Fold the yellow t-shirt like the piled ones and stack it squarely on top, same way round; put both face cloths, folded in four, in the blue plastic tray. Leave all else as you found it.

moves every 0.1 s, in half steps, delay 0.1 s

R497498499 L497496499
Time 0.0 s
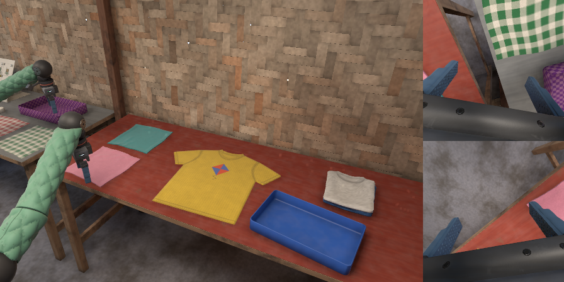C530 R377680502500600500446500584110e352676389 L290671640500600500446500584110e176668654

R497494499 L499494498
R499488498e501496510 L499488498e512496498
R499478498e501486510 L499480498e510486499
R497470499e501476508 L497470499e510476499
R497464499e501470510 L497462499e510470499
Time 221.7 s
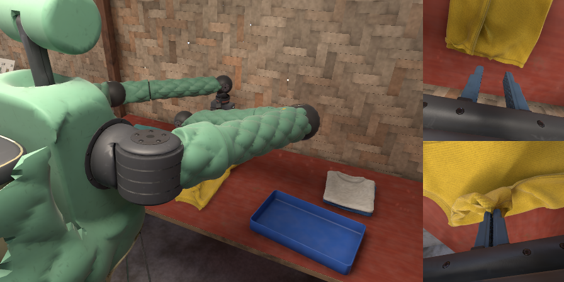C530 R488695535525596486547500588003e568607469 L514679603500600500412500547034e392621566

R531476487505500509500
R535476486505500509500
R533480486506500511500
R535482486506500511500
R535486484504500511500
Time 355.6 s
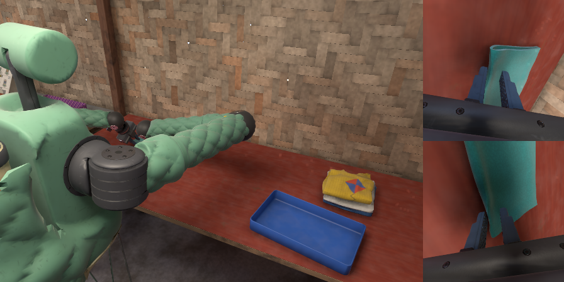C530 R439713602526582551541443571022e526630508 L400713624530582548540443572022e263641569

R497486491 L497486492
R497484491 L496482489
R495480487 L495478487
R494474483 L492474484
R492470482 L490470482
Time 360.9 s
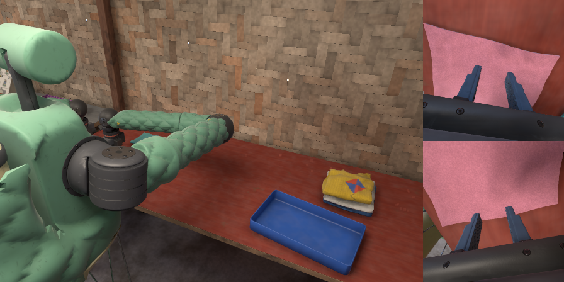C530 R388705562497600501550501586040e508640518 L348705586503600498551500586040e231621543

R499542498 L501542497
R501522497 L501520497
L499506496501500502500
hold
hold
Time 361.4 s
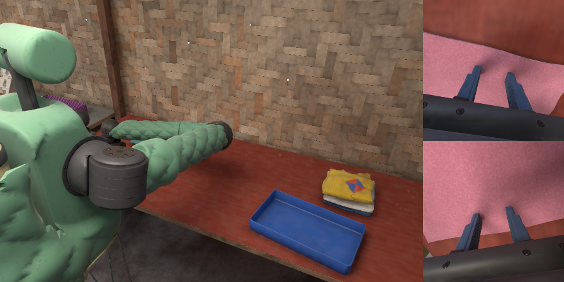C530 R388716562497600501550500586040e507646516 L347716585502600499551500586040e233623545

hold
hold
hold
R499496498
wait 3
R499500498 L501498497
R499502498 L501500497
R501502497 L501502497
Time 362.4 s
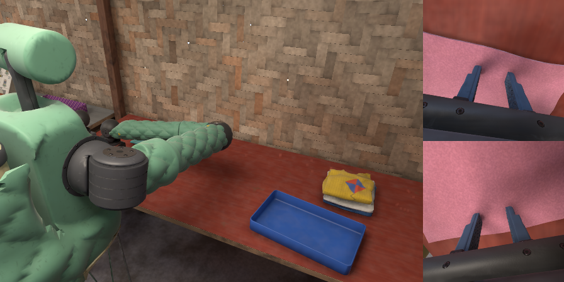C530 R388716562497600501550500586040e506646517 L348716586502600499551500586040e233623545

R501502497 L501502497
R501504497 L501502497
R501504497
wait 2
R501504497500502500494 L501502497500500500494
hold
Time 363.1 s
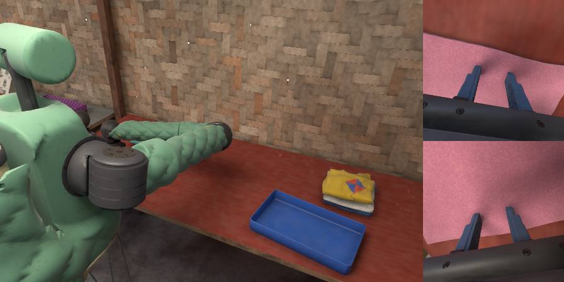C530 R388717562497600501550500586040e506646516 L348717586502600499551500586040e234623545

R501502497
hold
R501502497500500500494 L499500498500500500494
hold
hold
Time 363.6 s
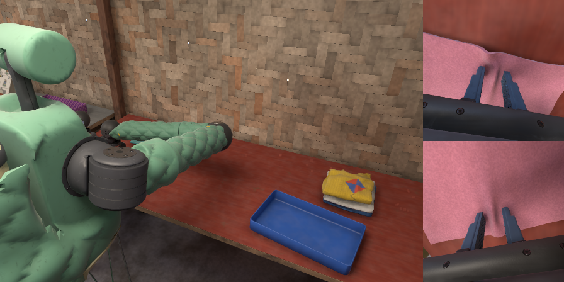C530 R388717562497600501551500586029e506647516 L348717586502600499551500586029e234623545

hold
R501504497500500500494 L501502497500500500494
hold
R501502497
L501500497
R501502497500500500494 L499500498500500500494
hold
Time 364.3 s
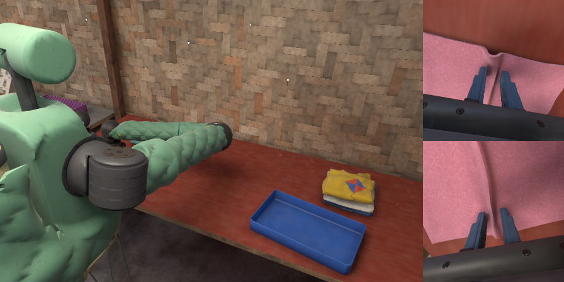C530 R388717562497600501551501586023e506647516 L348717586502600499551500586023e234623545

hold
L501502496
R501504497499500498494 L501502496500500500494
hold
L499500498
R501502497
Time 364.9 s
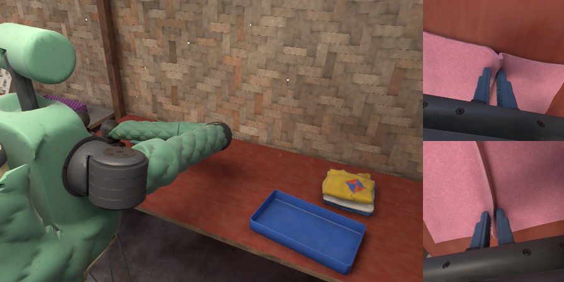C530 R388717562498600501551501586012e506646517 L348717586502600499551500586012e234623545

R501502497500500500496 L499502498500500500497
L499502498500500500497
L499502496500500500497
hold
hold
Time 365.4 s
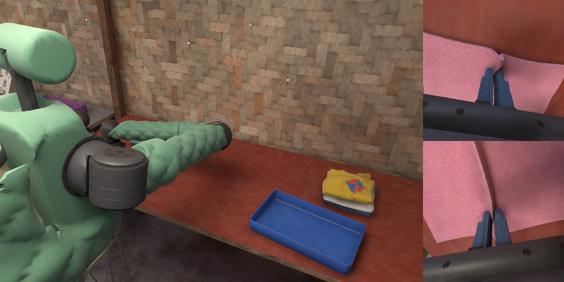C530 R388717562498600501551501586007e506646517 L348717586503600499551500586005e233623545

L501500496
R501504497
L501502496501500502490
R501502497
L499502496500500500500
hold
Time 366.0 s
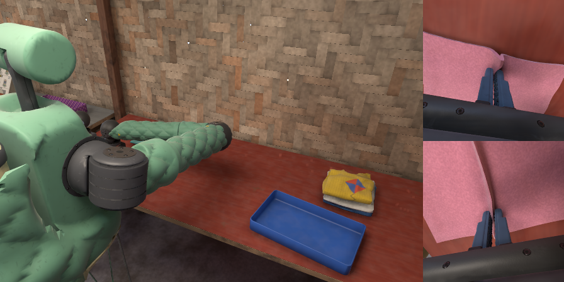C530 R388717562498600501551501586007e506646517 L348717586502600499551500586004e234623545

hold
hold
hold
R501504497
hold
hold
hold
R501502497
hold
hold
R501504497
hold
hold
R501502497
hold
R501504497
hold
hold
R501502497
hold
hold
R501504497
hold
hold
R501502497
hold
hold
R501504497
hold
hold
R501502497
hold
hold
R501504497
hold
hold
R501502497
hold
hold
R501504497
hold
hold
R501502497
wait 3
R501504497
hold
hold
R501486497 L501484496
R501466496 L501464496
R501442496503500501495 L499442498
R502426495 L499426498
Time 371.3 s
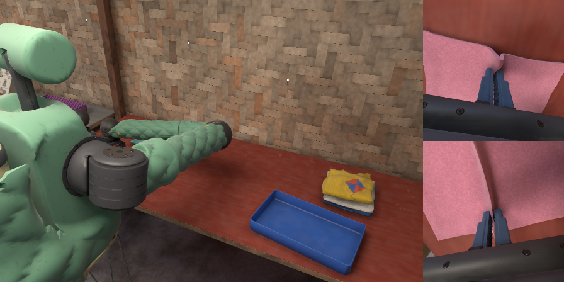C530 R388714562498600500551501586007e506645517 L348714585502600499551500586004e233623545

R503422497 L501422496
R502424495500498500500 L503424497
R509424497 L508424499
R518424496 L516422499
R530424496 L528422497
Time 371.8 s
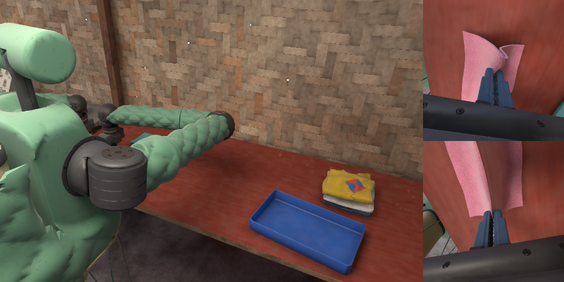C530 R389695561497600502550500586004e509635518 L348695585502600499551500586004e231619542

R541432496 L540432494
R547452496 L547452496
R551474493 L549474496
R555486494 L553486494e546512548
R559488494 L557490493e551512550
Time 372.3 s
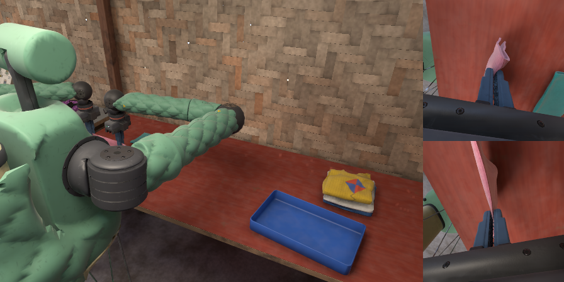C530 R399680561497600502550500586004e518627514 L359680585502600498551500586004e237620550

R565490492 L563490493e554512553
R569492491 L569490491500498500500
R573492492 L573490490
R575492491 L575492489
R579494490 L577494490
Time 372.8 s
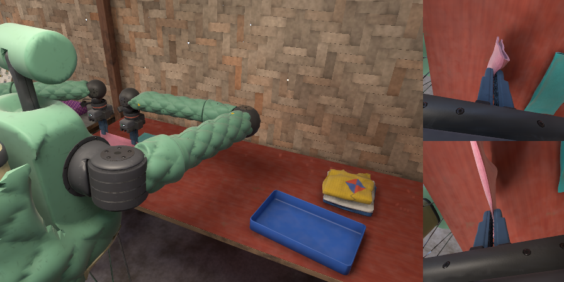C530 R416679560497600502550500586004e531625504 L375678583502600498550501587004e251623563

R580494491500498500500 L580494491
R582494493 L581494491
R584494492 L581494491
R585494494499500498500 L584494492
R583496495 L583494495e587512544
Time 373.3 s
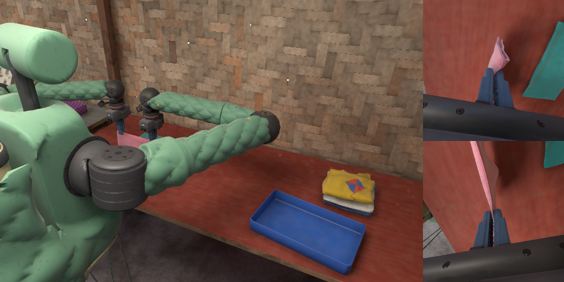C530 R438678558497600502550500587004e546624490 L397677582502600498550501587004e270628576

R583496496 L583496495e588508541
R583496496 L582496497502498499500
R582496499500498500500 L580496498
R578498500 L576496499
R575498504 L575498504
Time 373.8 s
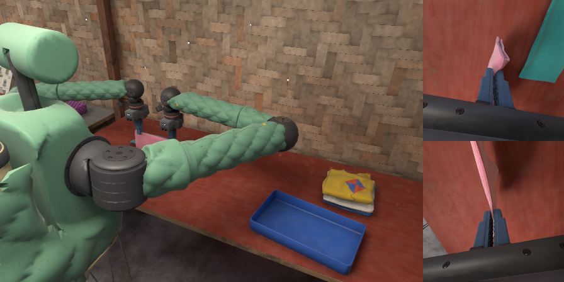C530 R459677558497600502549500587004e557623476 L418677581502600498550500587004e292630586

R574498506 L574498506
R573498509e519496468 L570498507
R573498509 L571498509
R572498511 L572500511
R572500513 L572500511e579504513
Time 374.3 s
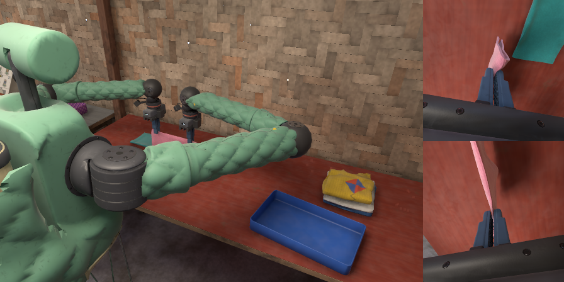C530 R479678560497600501549500587004e563622465 L438677583502600498549500587004e311632591

R573500515 L572500513e580504510
R572500518 L572500518e581504508
R572500518 L572500519
R570502518 L570502520
R571504522 L569502521
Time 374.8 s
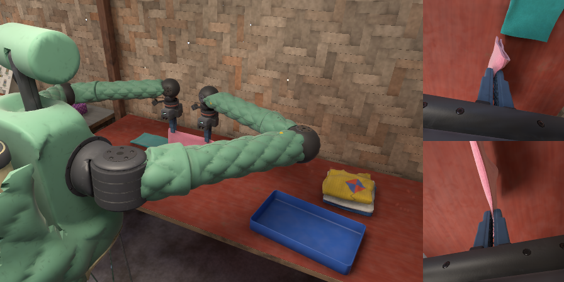C530 R498678565497600501549500587004e567621457 L457678588502600498550501587004e330632594

R570504524 L569502523
R568504525 L569504527
R565502524 L564504526
R551502520 L551502520
R535500515 L537500515
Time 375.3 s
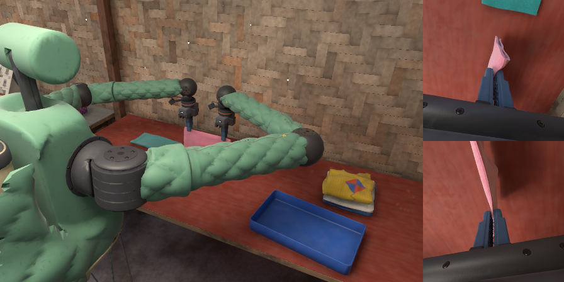C530 R517680572497600501549500587004e568622454 L476680594502600498550501587004e349633593

R515498507 L515498507
hold
L496496499
R497496499 Le515498499
hold
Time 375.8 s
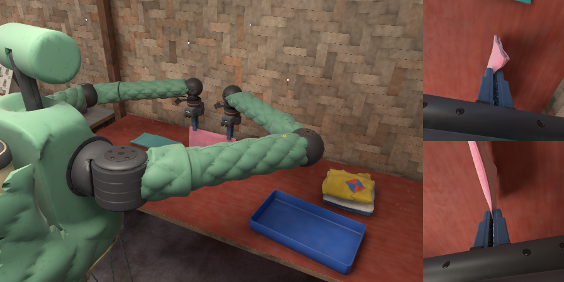C530 R522681574497600502549500587004e568622454 L481680596502600499550500587004e353633593

hold
hold
hold
hold
R494496500 L492498503
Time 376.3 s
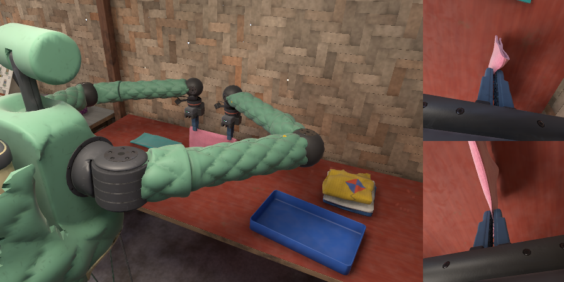C530 R522681574497600502549500587004e569622454 L481681596502600499550500587004e354632593

hold
hold
hold
hold
hold
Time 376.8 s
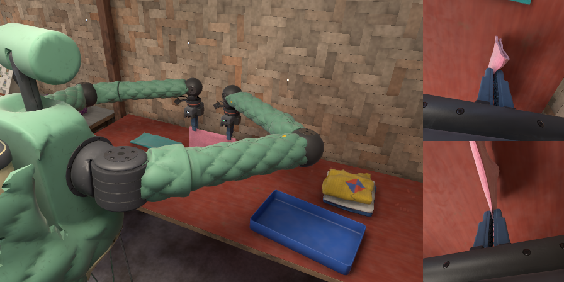C530 R522681574497600502549500587004e568622454 L481681597502600499550500587004e353632593

hold
hold
hold
hold
hold
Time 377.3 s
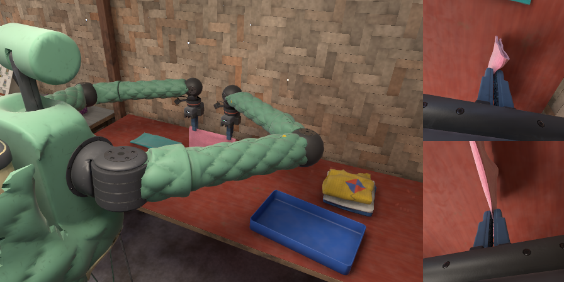C530 R522681574497600502549500587004e568622454 L481681597502600499550500587004e353632593

R494504494505500496500e496504508 L494504496504498499500
R492514490509500495500e501508496 L492514490509498495500
R490520482514500491500e506512485 L488522483514500491500
R486524477518500490500 L486524479519500489500
R482522472519500489500 L482524472521498488500
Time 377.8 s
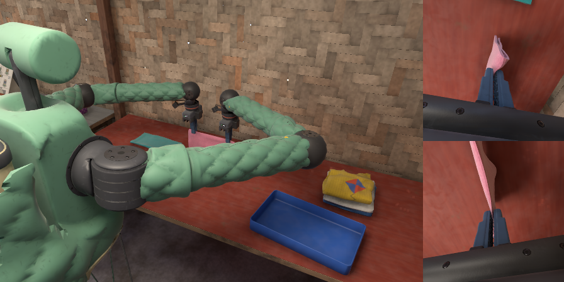C530 R520685572502600509549491587004e570622451 L479685595506600506549492587004e350633593

R481516470519500489500 L481516470521498488500
R483518468519500489500 L481520469518500490500
R481520469518500490500 L481520469516500490500
R481522469516500490500 L481520469516500492500
R481522469514500491500 L481522469514500493500
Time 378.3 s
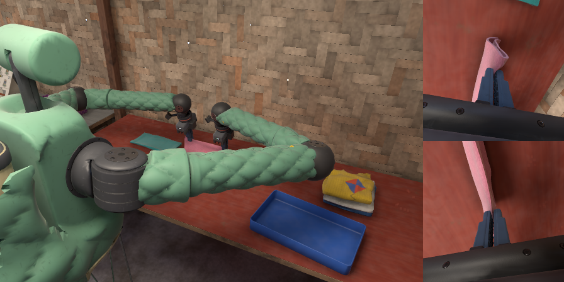C530 R516690564511596525547473584004e573626442 L475690587515596523546473584004e342637593

R481522470514500493500 L481524469514500493500
R481522470513500494500 L481522470514500491500
R482524472513500494500 L482522472512500492500
R484524472514502491500 L482526472513500494500e490518495
R484526472512502492500 L483528474513500494500e492518494
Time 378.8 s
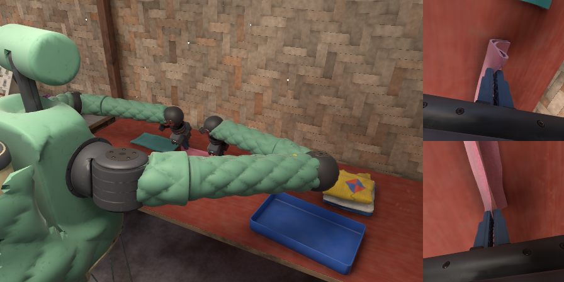C530 R512697556517592537545460580004e574630434 L471697579522592534544460580004e337642592

R482528472513500494500 L483528474513500494500e492520494
R483530474513500494500 L483530474513500494500
R485530476512500492500 L483528474513500494500
R485528476512500492500 L483530474513500494500
R485530474511500494500 L483530476511500494500
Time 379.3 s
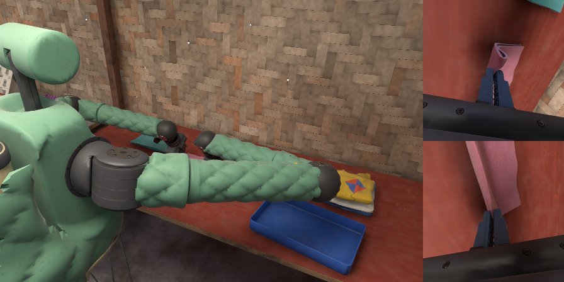C530 R508705550523586546542449575004e575636429 L467705573527586544542449575004e334647591

R485530474509500495500 L485530474509500495500
R485528474507500495500 L485528474507500495500
R486520479 L486522479
R488514483e498510501 L488514485502500499500
R493506492e499502504 L493504492
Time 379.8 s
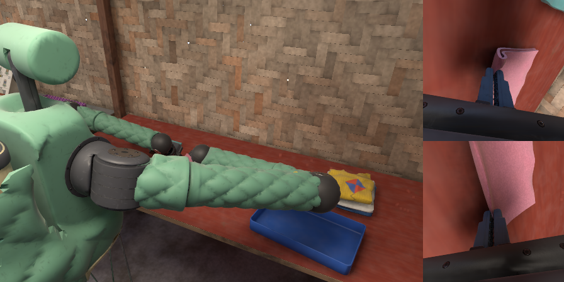C530 R505713544525582551541443571004e574642425 L464713567530582548540443572004e332653589

Re498502507
hold
hold
R499496498502500499500
hold
L499498498
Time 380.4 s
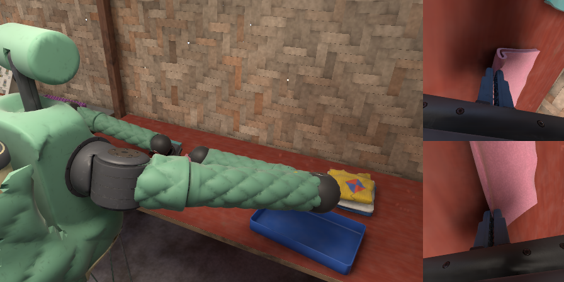C530 R504714543525582551541443571004e574642425 L463713566530582549540443572004e332654589

R498496501
hold
hold
hold
R497494497500500500518 L497494499500500500518
R496492495 L497492497
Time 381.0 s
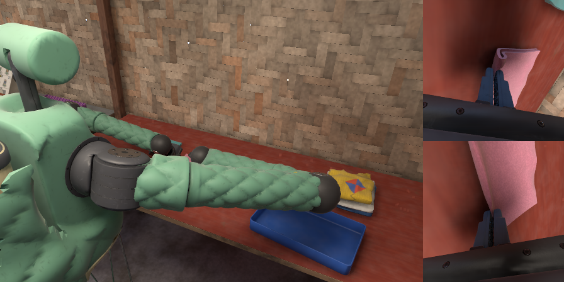C530 R504714543525582551541443571004e574642425 L464714566530582549540443572004e333654589

R496490495 L494490496
R496490495 L494492496
R494488496 L494490496
R494486494 L495486491
R492482490 L492482490
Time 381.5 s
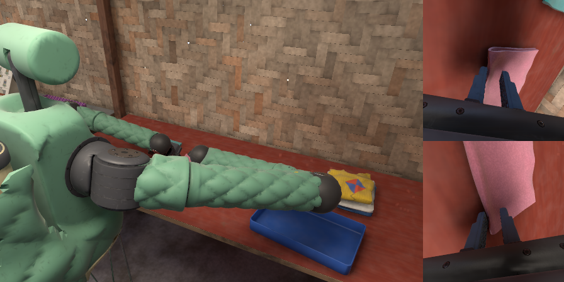C530 R504712542525582551541443571022e574641424 L463712565530582549540443572022e332654589

R493478486 L491478486
R490474482 L488472485e501488504
R488472483 L488472483e501486504
R492480488 L492480488
hold
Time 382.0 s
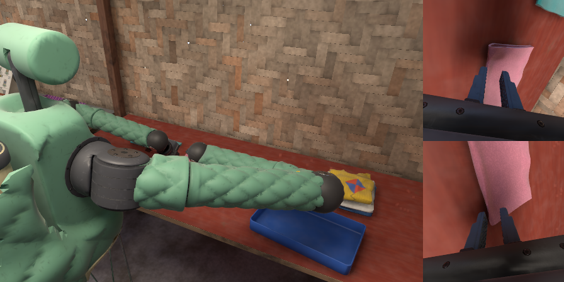C530 R502706538525582551541443571022e575639422 L461706561530582549540443572022e332651590

hold
hold
hold
hold
R496488501499506503508 L479484505498500501500
R496478506496512508500 L457468515496500501500
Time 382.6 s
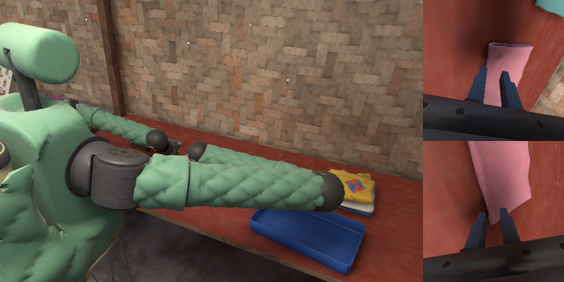C530 R502706538525582551541443571022e575639422 L461706561530582549540443572022e332651590

R495468510491516511500 L434452523495498504500
R496462512490520514500 L421444527492500507500
R496464514489522517500e497484533 L417446529492500507500e415452498
R496468514489524517516 L417450529492500507500e413452494
R494474515491526516500 L419458528492500507500e411462488
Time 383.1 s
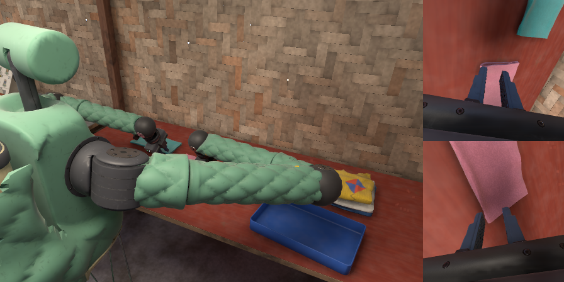C530 R501699541523588541557453567030e575636427 L444695567526586544542449575022e314641590

R494480515494528513500 L420466532491498505500e411470482
R494482515496530512500 L420472532493498505500e408472479
R495482517495530510500 L419474530495500504500e415470474
R495484517495530510500 L421474529495500504500
R495484517495532510500 L423474529493500505500
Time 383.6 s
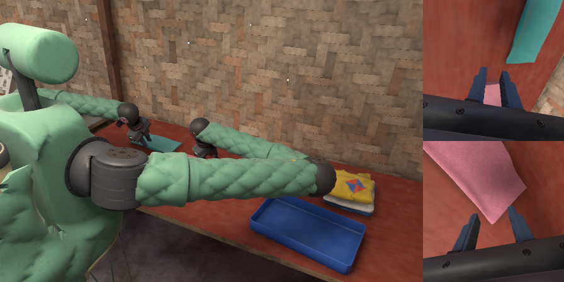C530 R500694545521593530578466552046e573635435 L423686576522590539544456578022e290632585

R494486515497532510500 L425476528493500505500
R494486515497532510500 L424476531494500502500
R493486515497530510500 L426478530494500502500
R491486518495530510500 L425478528495500504500
R493488517495532510500 L428480529495500504500e440474461
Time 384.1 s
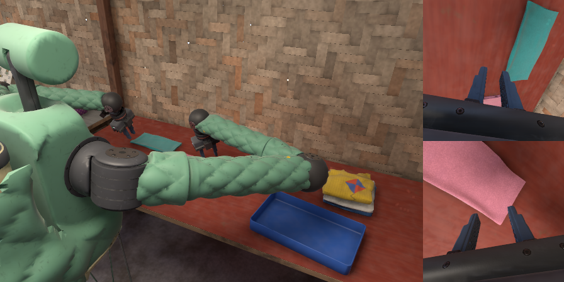C530 R499690550519596521592475529046e571637443 L403681584520592533545461581022e267625574

R493488517497532510500 L428480529493500505500
R493488517497530510500 L429480529493500505500
R491488518495530510500 L429482527495500504500
R489490517495530510500 L429484527495500504500
R489492518497532510500e484508533 L429486527495500504500
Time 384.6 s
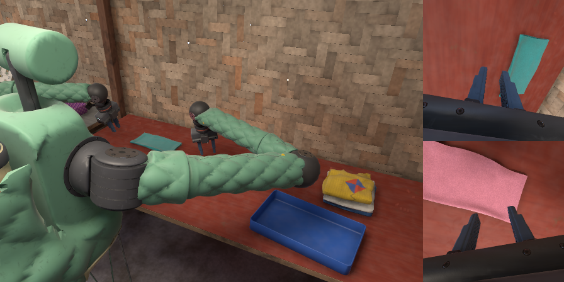C530 R497688555515598512599485502046e567639450 L384676592516595528546467582022e249619562

R488492519497532510500e484506533 L428486529495498504500
R488492519497530510500 L431488528495498504500
R488494519497532510500 L431488528493500505500
R488494519495532510500 L431490528493500505500
R486494520496532512500 L432492530495500504500
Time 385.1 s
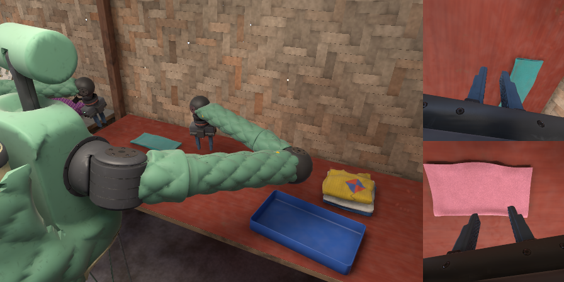C530 R493686561509600505596493474046e564641457 L365674600513596523547474584022e237616550

R486496520497530510500 L435494527495500504500
R489498517498524507500 L448494520
R493496511498516505500 L465496514496500501500
R497496503499508504500 L483496506
hold
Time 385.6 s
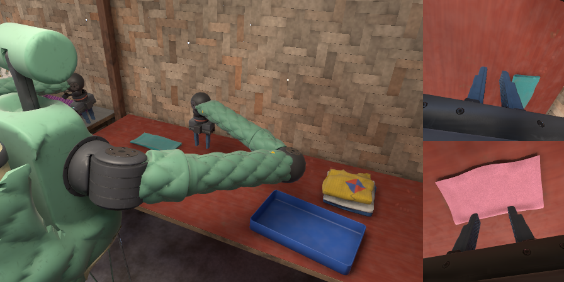C530 R490686566501600500588499452046e561644462 L350673607511598518548479585022e230614542

hold
hold
hold
hold
R503498497 L502498495
hold
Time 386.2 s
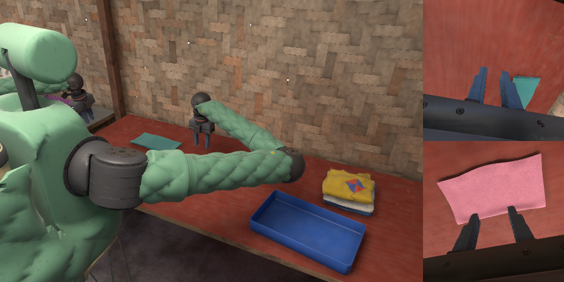C530 R490686566500600500587500451046e561644462 L349673607511598518548479585022e230614541

hold
hold
R501518497 L501496497
R501542496
R501566496
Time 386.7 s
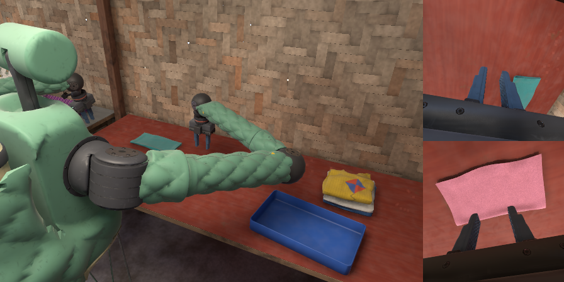C530 R490689566500600500587500451046e561644462 L350673607511598518548479585022e230614542

R501578497
R499586498
R499586496500502500500
R501568497
R501546497
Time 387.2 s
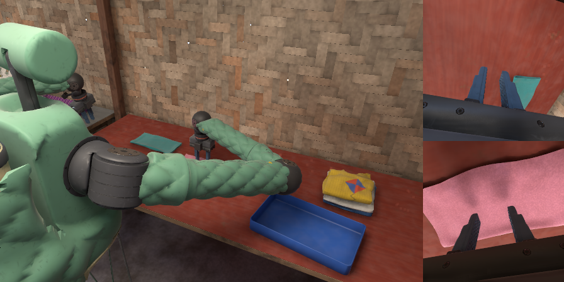C530 R490710566500600499587499450046e559654460 L350673607511598518548479585022e230614542

R501520497
hold
hold
R499498498
R499500498
R501504497
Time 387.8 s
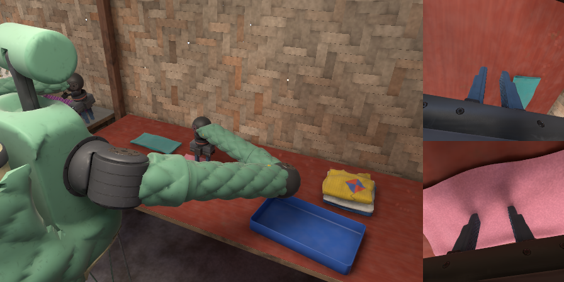C530 R490715566500600500587500450046e558657459 L350673607511598518548479585022e230614542

R501504497
R501506497
R501506497
hold
hold
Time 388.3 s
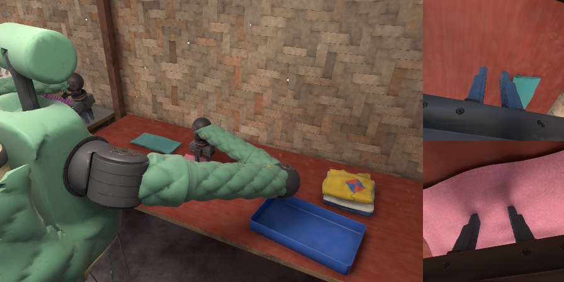C530 R490716566500600500587500450046e558658459 L350673607511598518548479585022e230614542

R501502497500500500494
R501504497
hold
hold
R501504497500500500494
hold
